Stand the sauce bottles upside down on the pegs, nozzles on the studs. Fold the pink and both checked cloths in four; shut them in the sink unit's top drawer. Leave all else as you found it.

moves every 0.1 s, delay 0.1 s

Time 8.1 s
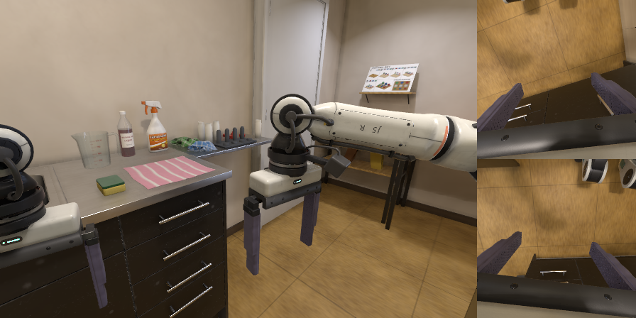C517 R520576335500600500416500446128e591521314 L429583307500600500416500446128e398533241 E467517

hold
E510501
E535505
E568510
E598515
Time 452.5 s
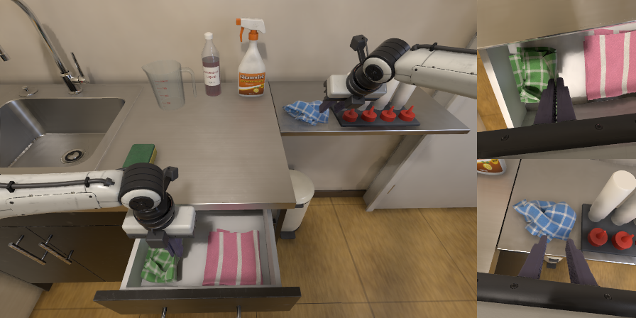C546 R569594394500579561600500500035e603529286 L463638300500600500600500500003e392555280 E500546

L509509501
L509509500
L509507500
L509506500
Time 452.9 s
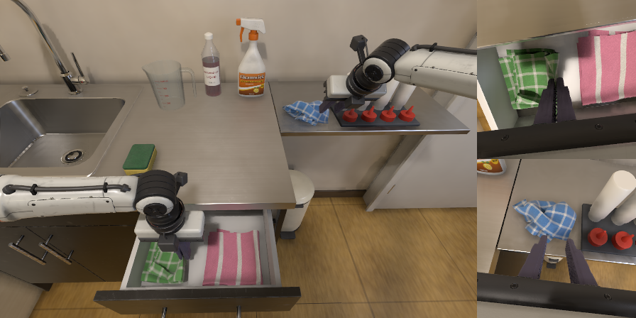C546 R569594393500579561600500500035e603529286 L467642301500600500600500500003e395557282 E500546

L509506500
L508506501
L507505501
L507505500
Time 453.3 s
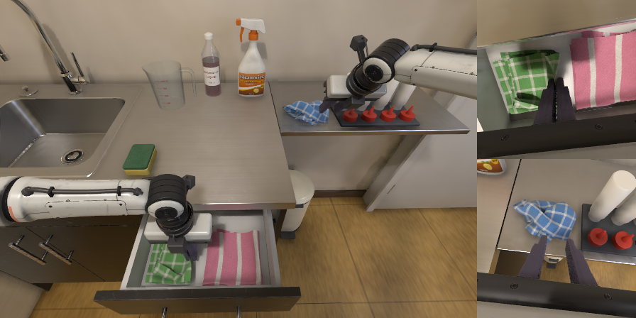C546 R569594394500579561600500500035e603529286 L470644301500600500600500500003e399559284 E500546

L507505500
L506504500
L503502500
L502501500
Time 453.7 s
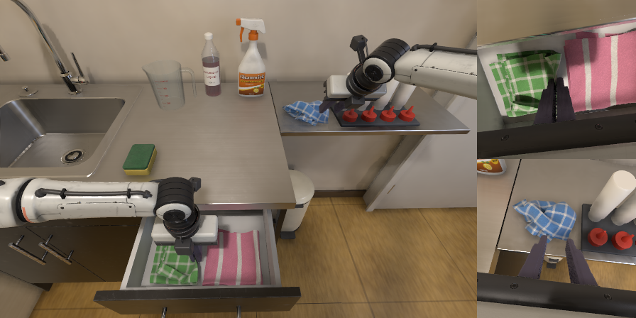C546 R569594394500579561600500500035e603529286 L472646301500600500600500500003e401561285 E500546

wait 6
L500500500500500500510
L500500500500500500506
hold
hold
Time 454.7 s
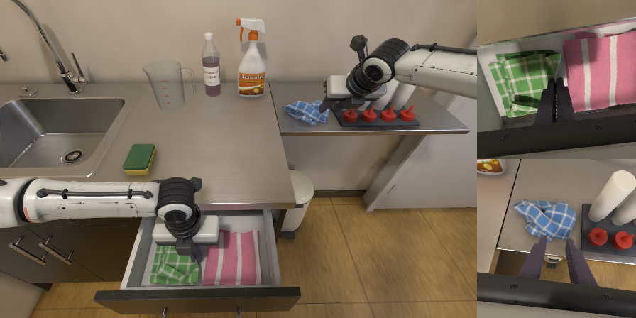C546 R569594394500579561600500500035e603529286 L473646301500600500600500500004e401561285 E500546

hold
hold
L500500500500500500507
hold
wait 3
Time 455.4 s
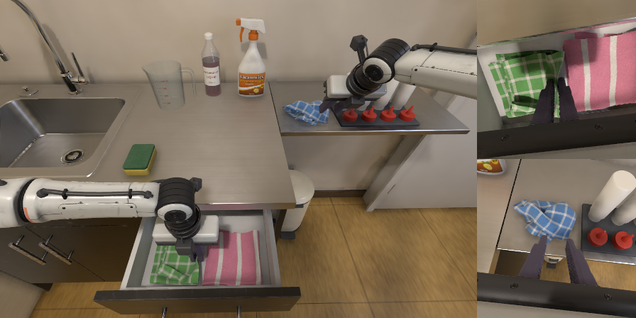C546 R569594394500579561600500500035e603529286 L473646301500600500600500500016e401561285 E500546

hold
L500500500500500500505
L501499500
L501499500500500501505
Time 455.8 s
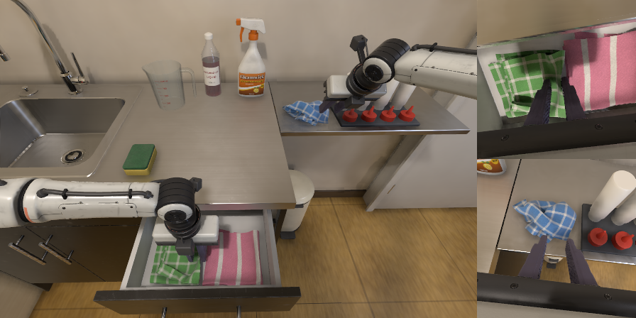C546 R569594394500579561600500500035e603529286 L473646301500600500600500500021e401561285 E500546

L502498500
L501497499
L501494500
L500490500499500500500
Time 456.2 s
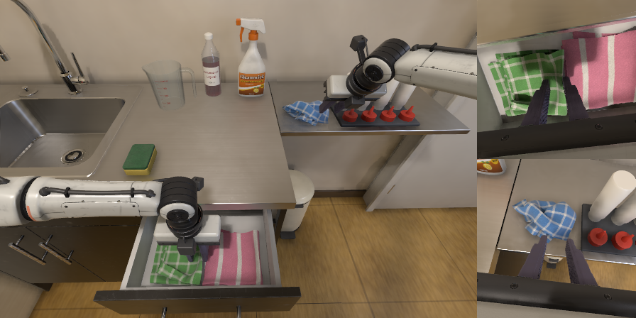C546 R569594394500579561600500500035e603529286 L474645301500600500600500500026e402560286 E500546

L500486500
L500484500500500500503
L499484500
L499484500
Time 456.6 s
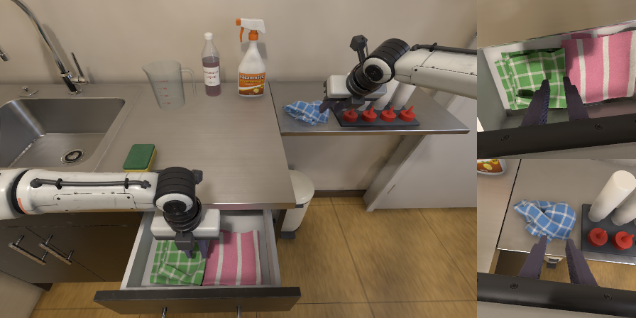C546 R569594394500579561600500500035e603529286 L473638301500600500600500500026e401557286 E500546

L500483500
L500484500
L499486500
L499489501
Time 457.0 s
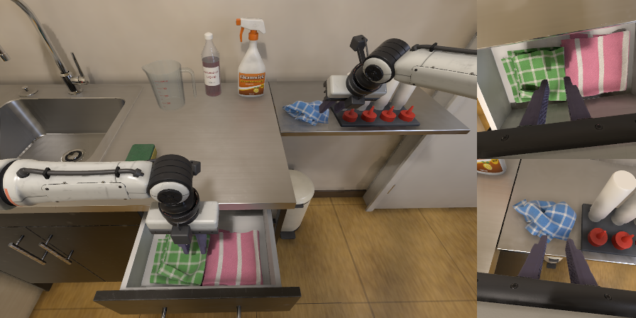C546 R569594394500579561600500500035e603529286 L473631301500600500600500500029e400554287 E500546

L500493500
hold
L500499500
hold
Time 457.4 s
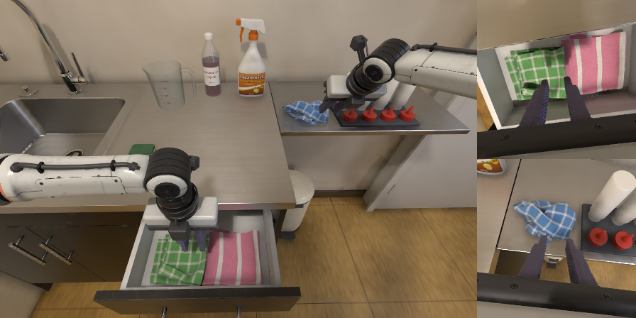C546 R569594394500579561600500500035e603529286 L473629301500600500600500500029e400553287 E500546

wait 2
R500500501500501500500
R501501503500503500500
R501502505501505500500
R501502507501507500500
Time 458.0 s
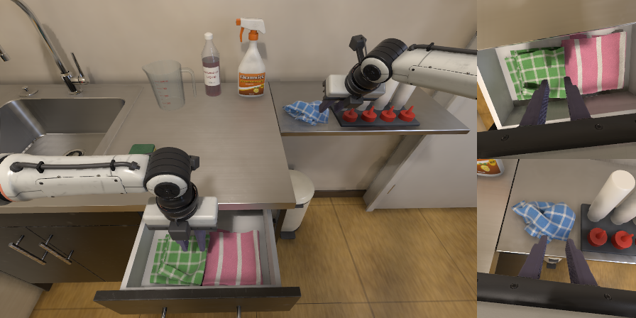C546 R570595395503579562600500495035e601529287 L473629301500600500600500500029e400553287 E500546

R501503509501509500500
R502503510501511499500
R502503510502511499500
R502503510502511499500
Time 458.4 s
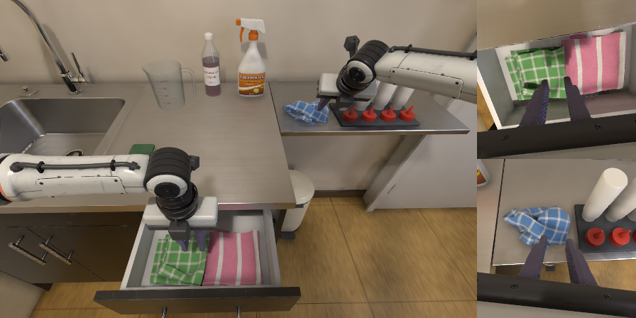C546 R570596399513577562598500480035e595530291 L473629301500600500600500500029e400553287 E500546

R502503510501511500500
R502503510501511500500
R502503510502511499500
R501503510502511499500
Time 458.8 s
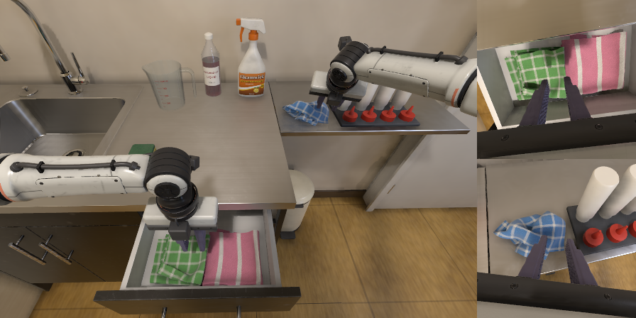C546 R571597403524576560593500464035e585532295 L473629301499600500600501500029e400553287 E500546

R502503510502511499500
R502503510502510499500
R502504508501509500500
R501505506501507500500
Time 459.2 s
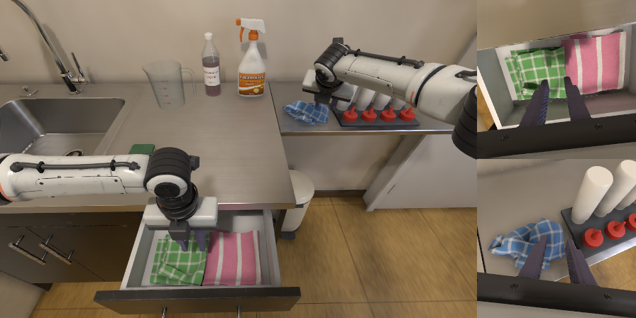C546 R572599408533575557586500450035e573536298 L473629301499600500600501500029e400553287 E500546

R500506504501505499500
R500507502
R501507501
R502508500
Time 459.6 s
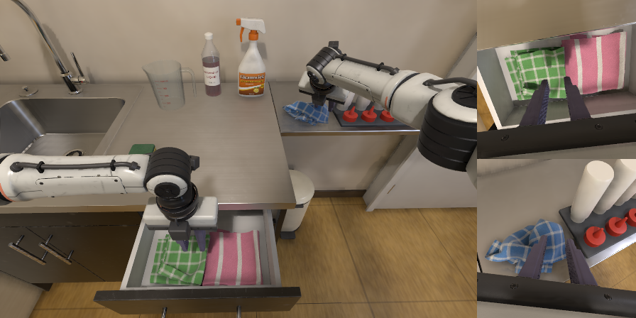C546 R573602409536574556584500446035e568539299 L473629301500600500600500500029e400553287 E500546

R501509499
R501508499
R503507499
R503506498
